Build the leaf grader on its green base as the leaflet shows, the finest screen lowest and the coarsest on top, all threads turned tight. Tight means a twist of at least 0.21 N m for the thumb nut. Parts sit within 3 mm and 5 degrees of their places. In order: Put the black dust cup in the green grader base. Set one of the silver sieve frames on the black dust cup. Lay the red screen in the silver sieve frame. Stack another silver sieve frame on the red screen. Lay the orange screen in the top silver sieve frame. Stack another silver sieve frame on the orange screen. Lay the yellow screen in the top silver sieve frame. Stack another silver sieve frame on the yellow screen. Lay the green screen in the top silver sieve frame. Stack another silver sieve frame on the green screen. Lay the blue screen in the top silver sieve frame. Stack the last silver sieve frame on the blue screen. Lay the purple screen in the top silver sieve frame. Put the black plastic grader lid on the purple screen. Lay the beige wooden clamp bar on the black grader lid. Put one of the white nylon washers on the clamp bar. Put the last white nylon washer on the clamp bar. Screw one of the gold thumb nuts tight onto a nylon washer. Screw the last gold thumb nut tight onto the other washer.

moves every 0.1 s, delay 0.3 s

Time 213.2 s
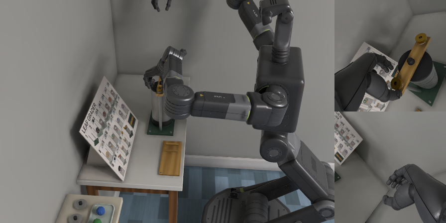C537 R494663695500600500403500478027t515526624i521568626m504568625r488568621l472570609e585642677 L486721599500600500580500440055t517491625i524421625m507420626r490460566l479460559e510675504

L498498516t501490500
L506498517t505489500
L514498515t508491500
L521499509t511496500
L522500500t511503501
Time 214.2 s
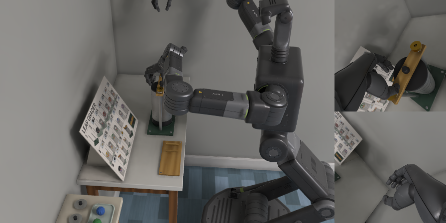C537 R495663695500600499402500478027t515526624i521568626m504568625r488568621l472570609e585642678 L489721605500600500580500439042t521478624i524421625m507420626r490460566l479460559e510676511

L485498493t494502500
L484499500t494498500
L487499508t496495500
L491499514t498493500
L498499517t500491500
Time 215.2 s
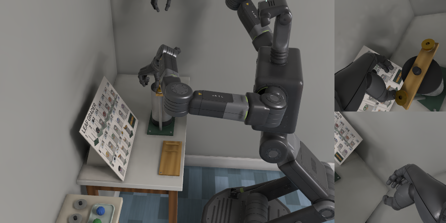C537 R494663695500600500403500478027t515526624i521568626m504568625r488568621l472570609e584643677 L481721605500600500580500440047t506483623i524421625m507420626r490460566l479460559e510677510

L513501484t506512502e500498487
L505500480t501512501e500500484
L500501482t498510500e500502486
Lt496506500
Lt495503500
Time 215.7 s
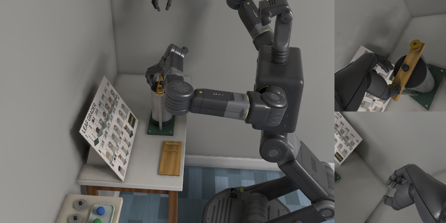C537 R495663695500600500403499478027t515526624i521568626m504568625r488568621l472570609e585642677 L489721604500600500580500439047t522483624i524421625m507420626r490460566l479460559e510675509

L502500500t496498500
Lt497496500
L500499498t498496500
L494499495
L487499493t499497500
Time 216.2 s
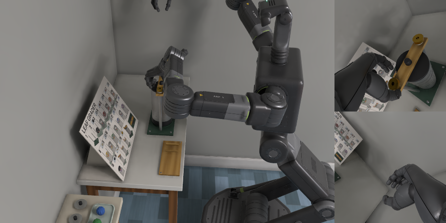C537 R494663695500600500403500478027t515526624i521568626m504568625r488568621l472570609e584643677 L489721600500600500580500440053t517489624i524421625m507420626r490460566l479460559e510675505

L483499496t498496500
L482499502t497494500
L487499511t498492500
L493499517t501491500
L503499518t503493500
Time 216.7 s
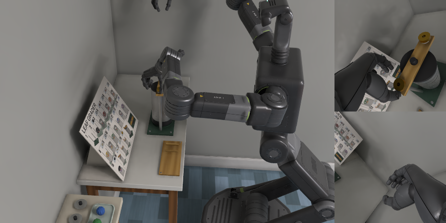C537 R494663695500600500403500478027t515526624i521568626m504568625r488568621l472570609e584643677 L484721599500600500580500440055t514491624i524421625m507420626r490460566l479460559e510676504

L511498516t506495500
L517498511t508497500
L522499506t512501501
L521500496t510508501
L518501488t509513502e500498490
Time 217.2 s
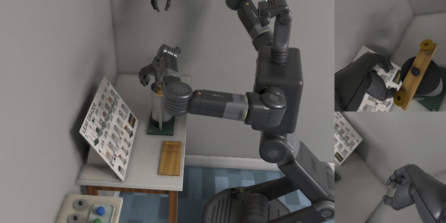C537 R494663695500600500403500478027t515526624i521568626m504568625r488568621l472570609e584643677 L482721606500600500580500440042t507478623i524421625m507420626r490460566l479460559e510677511

L508500481t503513501e501496482
L501499481t498507500e501497483
L498499487t495503500e500501491
L499501494t494500500e500502497
Lt496498500
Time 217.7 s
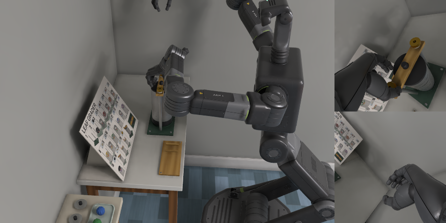C537 R494663695500600500403500478027t515526624i521568626m504568625r488568621l472570609e584643677 L490721602500600500580500440050t521486625i524421625m507420626r490460566l479460559e510675508

hold
Lt499497500
hold
Lt500497500
hold
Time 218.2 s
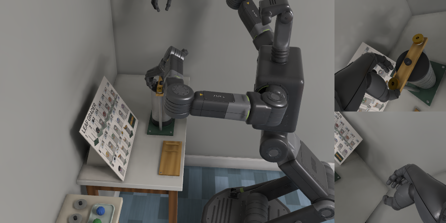C537 R494663695500600500403500478027t515526624i521568626m504568625r488568621l472570609e585642677 L489721600500600500580500440052t515488624i524421625m507420626r490460566l479460559e510675505

L500499498t500497500
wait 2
Lt500497500
Lt500496500
L503499497t500499500i500505500m500505500
L509499492
L511499491500488500500t499500500i500505500m500505500
L507499494500466500500t500495499i500501500m500502499
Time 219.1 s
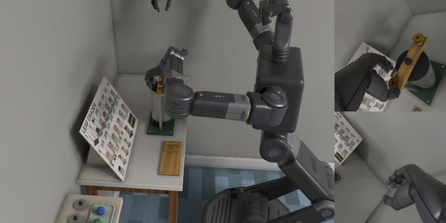C537 R494663695500600500403500478027t515526624i521568626m504568625r488568621l472570609e584642677 L489721600500600500580500440051t515486625i524421625m507421626r490460566l479460559e510675505

L503499498500449500500t501480497i499507499m500508498r500500498l500500498e501490541
L501499500500443501500t500496500i500502500m500502500r500501500l500501500
L501499500499454501500t500499500i500501500r500500501
L501498499499475501500t499504501r500500501e504495525
hold
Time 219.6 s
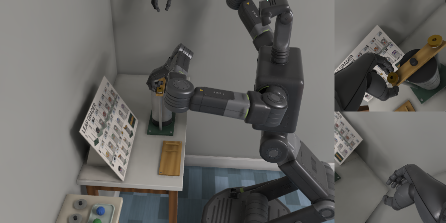C537 R494663695500600500403500478027t515526624i521568626m504568625r488568621l472570609e584643677 L492721597500600500599500485031t516475623i523429625m506429624r490460565l479460559e510673511

L500498497500499500500
Lt500496500i500505500m500506500
Lt500490500i500510500m500511500
Lt500488500i500511500m500512500
Lt500492500i500510500m500505500
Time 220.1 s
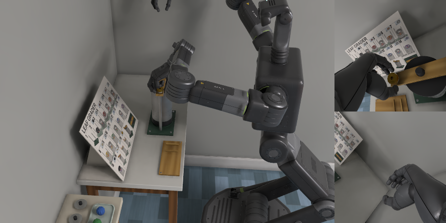C537 R494663694500600500403500478027t515526624i521568626m504568625r488568621l472570609e584643677 L492721597499600500599501517035t515478624i523428625m507428625r490460566l479461559e512671522

Lt501492498i499504499m500503498
Lt503475490i498512495m499511494r500500498l500499498
Lt505460481i497520491m499519490r500500497l501500497
Lt506456477i497523490m499520489
L501499499500512500500i496524491m499520490r500500497l501499497
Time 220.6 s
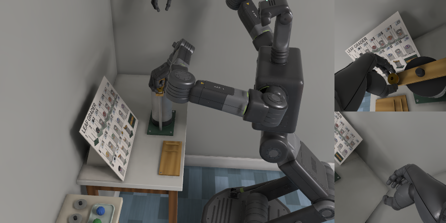C537 R494663695500600500403500478027t515526624i521568626m504568625r488568621l472570609e584643677 L491721597499600500599501517023t515473625i524435626m507437626r490460566l479461559e512671522

L500499500501534500500t506457478r500500497l501500497
L501499501501552499500m495521490e496505456
L502499501501559500500r500500497l500500498
L502499501501548501500
L502499501501526501500i497526489m498518491r500499497l500499498
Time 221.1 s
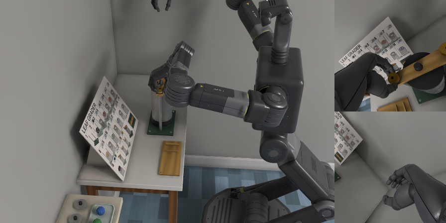C537 R494663695500600500403500478027t515526624i521568626m504568625r488568621l472570609e584643677 L491721597500600500599500489020t515472624i524436625m510438625r490460561l479461555e511672517

L503498501t498457478m499516492
L503498501500502500500
Lt496458478r499499499l500499499
hold
L502499500501503500500t495458478r499499499
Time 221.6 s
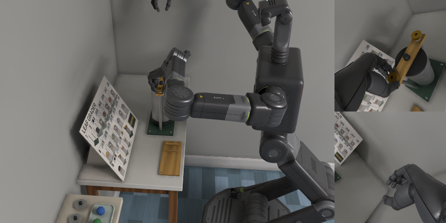C537 R494663695500600500403500478027t515526624i521568626m504568625r488568621l472570609e584643677 L491721597499600500580500440017t522470624i520434626m503442624r491459558l479460552e510675503

L502499500500517500500
L502499500500530500500t494458478i500528488r500499499l500499499
L501498500501525500500
L502498500501512500500t492459479r500499499
Lt490459478r500499499
hold
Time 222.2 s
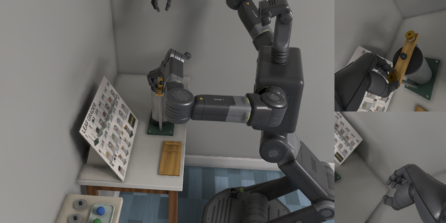C537 R494663695500600500403500478027t515526624i521568626m504568625r488568621l472570609e584643677 L491721597500600500566500425017t522470624i519433626m502442624r490458557l479459551e510677500

hold
L502499500500513500500
L502499500500524500500
L502498500500520500500
hold
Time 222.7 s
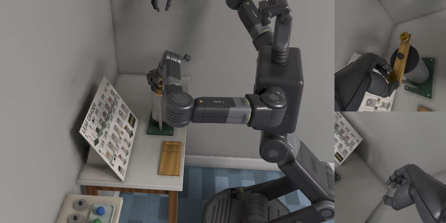C537 R494663695500600500403500478027t515526624i521568626m504568625r488568621l472570609e584643677 L491721597499600500558501418017t522470624i520433626m502442624r490457556l478458550e510678498

Lt494461479i500530487
Lt506471486i499532486m502512494
Lt516479489i499524490m501517491
L505499494t516483492i497520492
L502499493t514487495i497517494m497518492
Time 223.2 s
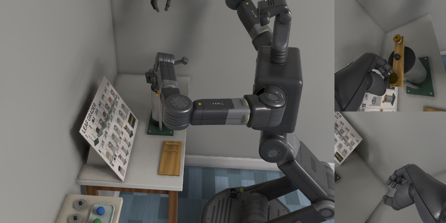C537 R493664695500600500403500478027t515526624i521568626m504568625r488568621l472570609e585643677 L490721599499600501540501408000t502448614i522440624m504443623r490457556l478458550e510681497

L502497494t512491497i496515495m496516493e500496501
L503493494t511496500i495514496m496515494
L504488494t510499501i496511496m498512494r500500501l500500501
L503482495t507514506i499500499m498500498r500501504l500500503
L503482495t504531507i500487499m500483499r500502509l501502506
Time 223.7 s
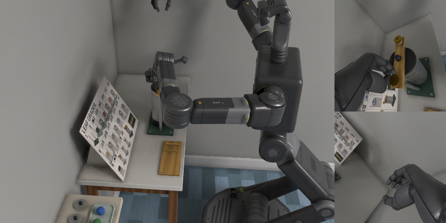C537 R494663695500600500403500478027t515526624i521568626m504568625r488568621l472570609e585642677 L490720599499600501539501408000t506446616i526441626m508442626r490457556l478458550e510680497

L501490497t503536506i500478500r500501506l501502505
Lt504528504i500480501m500481501l500501503
Lt504514501r500500502l500500502
Ll500500502
Lr500500502
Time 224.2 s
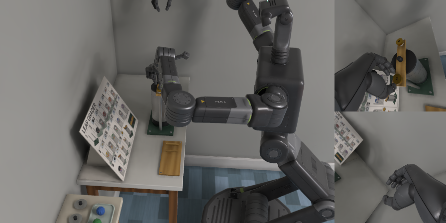C537 R494663694500600500403500478027t515526624i521568626m504568625r488568621l472570609e584643677 L491715597499600501539501408035t511477624i524427625m506428625r490459563l479460556e511677497

Lr500500502
Lr500501501l500501501
Lr500501501
L502500499
L504502499l501500501
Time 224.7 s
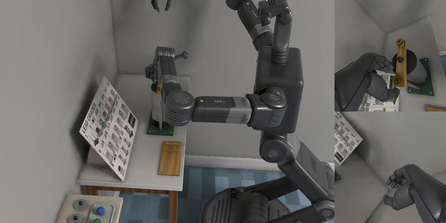C537 R494663695500600500403500478027t515526624i521568626m504568625r488568621l472570609e584643677 L491715598500600500539500408050t515486624i524421626m506421626r490459566l478460558e511677498

L505506499
L503509498
L502511498
L501510499
L501507499500493500500
L500503499500479500500
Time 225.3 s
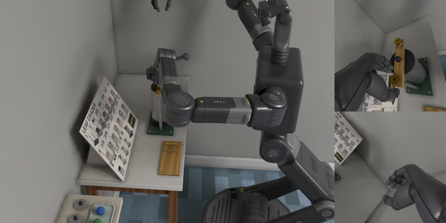C537 R494663695500600500403500478027t515526624i521568626m504568625r488568621l472570609e584643677 L492717598500600500539500408050t515486624i524421626m506421626r490460566l479461560e511678497

L501499499500468500500
L501499499500463500500e500485515
L501498499501470500500
hold
L500499499500495500500
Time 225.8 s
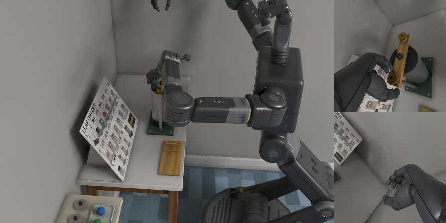C537 R494663695500600500403500478027t515526624i521568626m504568625r488568621l472570609e584643677 L492721598500600500561500421050t515486624i524421626m506421626r490460566l479461560e510678499

L500499498
hold
hold
hold
L502499499
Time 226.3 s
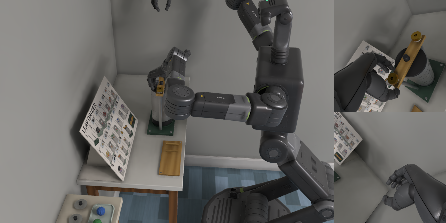C537 R494663695500600500403500478027t515526624i521568626m504568625r488568621l472570609e584643677 L491721598500600500580500440050t515486624i524421626m506421626r490460566l479461560e510675503

L502499500
L502499499
hold
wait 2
L501499499500494500500
L501499499500488500500
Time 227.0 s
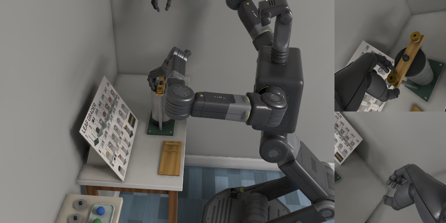C537 R494663695500600500403500478027t515526624i521568626m504568625r488568621l472570609e584643677 L492721598500600500580500440050t515486624i524421626m506421626r490460566l479461560e510675503

L501499499500490500500
L500498499
L500494499
L501490499
L501487498
